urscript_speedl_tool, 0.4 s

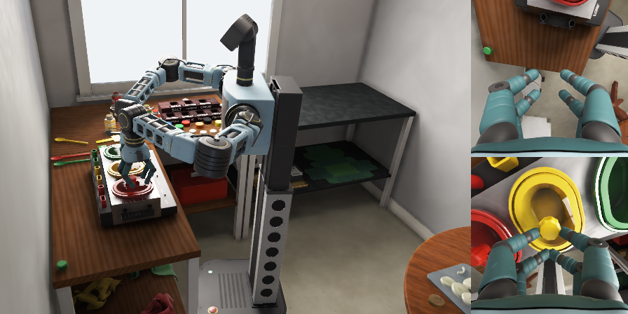R -374 854 1447, 2 100 1, 1 -1 100, 23, tips 18 -19 129, 19 20 130, -19 4 124, -19 -5 125. L -272 735 1114, 1 100 0, 86 -1 51, 31, tips 18 23 131, 19 -24 131, -19 -23 131, -19 23 131. Base. Camera 1013, 3 49 87, 100 -6 0

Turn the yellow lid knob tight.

speedl(in_tool([0.019, -0.037, 0.002, 0.04, 0.00, 2.13]), a=5) # right
rq_move(236) # right
set_thumb([0.000, 0.000, 0.000]) # right
set_index([0.000, 0.000, 0.000]) # right
set_middle([0.000, 0.000, 0.000]) # right
set_ring([0.000, 0.000, 0.000]) # right
speedl(in_tool([0.000, 0.000, 0.000, 0.00, 0.00, 0.00]), a=5) # left
rq_move(184) # left
set_thumb([0.000, 0.000, 0.000]) # left
set_index([0.000, 0.000, 0.000]) # left
set_middle([0.000, 0.000, 0.000]) # left
set_ring([0.000, 0.000, 0.000]) # left
set_base([0.000, 0.000, 0.000])
